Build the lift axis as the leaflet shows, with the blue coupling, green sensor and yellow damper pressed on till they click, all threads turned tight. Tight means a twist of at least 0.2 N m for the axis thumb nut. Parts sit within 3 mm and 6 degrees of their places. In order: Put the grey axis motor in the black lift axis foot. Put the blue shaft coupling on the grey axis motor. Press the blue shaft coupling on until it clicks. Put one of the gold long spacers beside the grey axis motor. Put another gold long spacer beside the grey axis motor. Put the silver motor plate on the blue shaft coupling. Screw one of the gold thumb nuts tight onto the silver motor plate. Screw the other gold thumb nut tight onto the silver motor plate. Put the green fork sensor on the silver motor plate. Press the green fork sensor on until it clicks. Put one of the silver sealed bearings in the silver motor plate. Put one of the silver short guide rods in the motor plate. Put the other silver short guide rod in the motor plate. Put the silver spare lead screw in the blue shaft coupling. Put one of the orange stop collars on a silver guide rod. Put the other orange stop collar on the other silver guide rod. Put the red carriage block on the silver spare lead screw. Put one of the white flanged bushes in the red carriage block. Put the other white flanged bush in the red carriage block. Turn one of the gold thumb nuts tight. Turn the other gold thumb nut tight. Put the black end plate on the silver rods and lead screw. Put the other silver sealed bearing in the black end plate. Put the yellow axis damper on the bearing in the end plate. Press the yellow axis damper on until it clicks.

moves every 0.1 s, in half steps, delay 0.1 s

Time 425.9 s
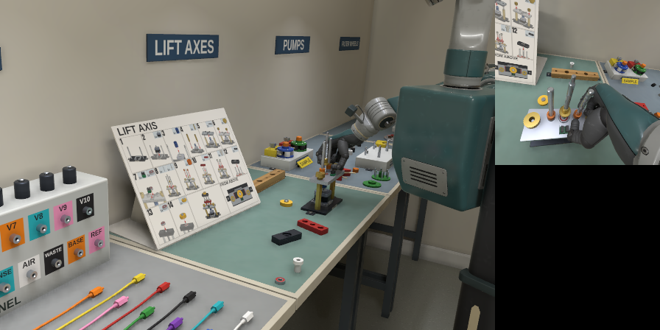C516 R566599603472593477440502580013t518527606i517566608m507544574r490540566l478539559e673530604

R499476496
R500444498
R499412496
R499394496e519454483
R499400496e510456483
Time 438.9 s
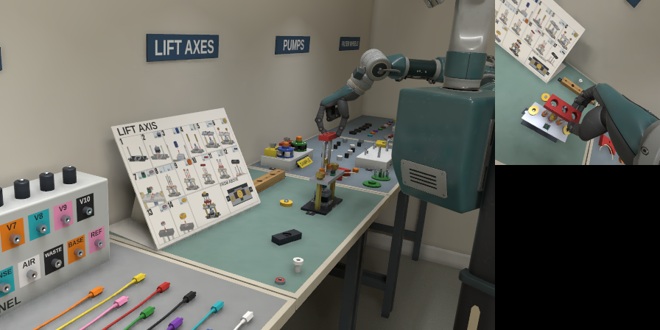C516 R566571603500600492411503546024t516526624i524566626m507566625r490543556l478541551e670525604

R500506498
hold
hold
hold
R499526496
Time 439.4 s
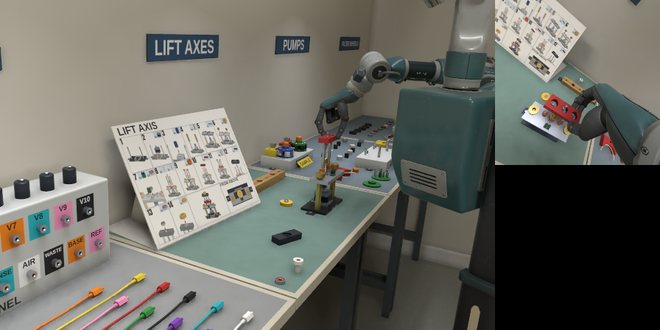C516 R566572603500600492411503546024t516526624i524566626m507566625r490543556l478541551e670526604

R499554496
R501570496498502500500
R501564498
R501546496
R499524496t501516496i499491498m499493498
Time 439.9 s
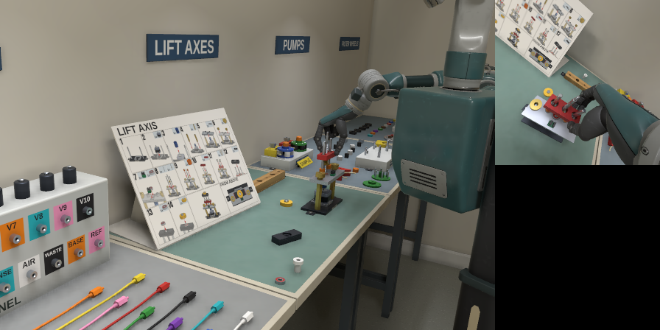C516 R566586603499600491412504547024t516526624i524566626m507566625r490543556l478541551e671531605

Rt500505499i500497499m500498499
Rt500499500i500501500m500501500
Rt500499500i500501500m500501500
Rt500499500i500502500m500502500
Rt500498500i500502500m500502500
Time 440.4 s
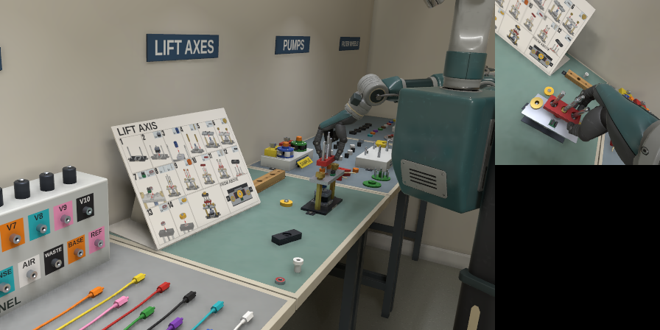C516 R566588603499600491412504546028t516524625i524568626m507567625r490543556l478541551e670532606

R500500498t500495500i500506500m500506500r500499501l500499501
Rt499496500m500505500r500499502l501498503e500492498
Rt499498500r500498506l501498505
Rr500499504
Rr500497504
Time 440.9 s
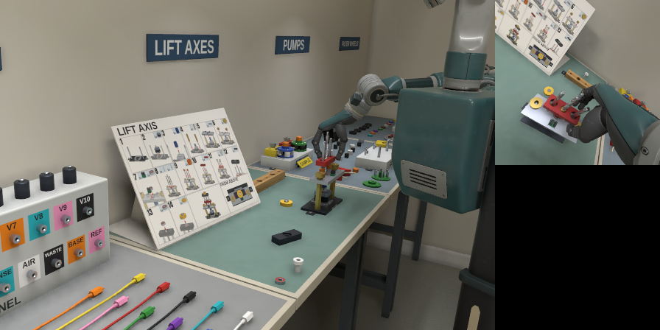C516 R566588603499600491412504546038t515520625i524574626m507573625r490541560l479539555e670531605

Ri499499499r500499505l500500502
hold
Rl500500502
hold
R499498496r500500501l500500502
R499490496502498500500
